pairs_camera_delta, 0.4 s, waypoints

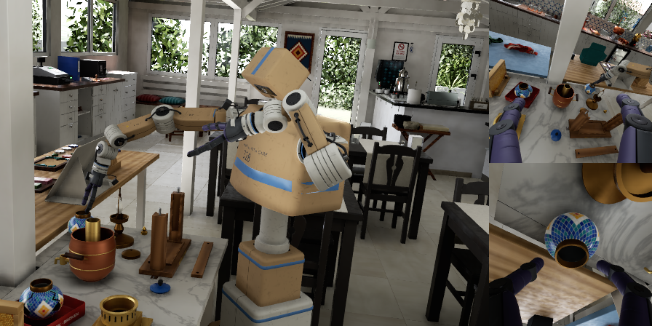R -628 169 1946, -37 93 7, 42 24 -87, 75, tips 0 -46 146, 0 45 146. L -128 -65 1397, -89 25 38, 20 -53 82, 126, tips 0 75 146, 0 -74 147. Base. Camera 792, 8 -97 -22

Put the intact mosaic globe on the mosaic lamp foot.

R: position x=-11 y=+30 z=-1 rotation rx=+0.1 ry=+0.0 rz=+0.1 grip=+1 thumb thumb_x=+0 thumb_y=+0 thumb_z=+0 index index_x=+0 index_y=+0 index_z=+0 | L: position x=+0 y=+0 z=+0 | base forward=+0 left=+0 turn_left=+0.0
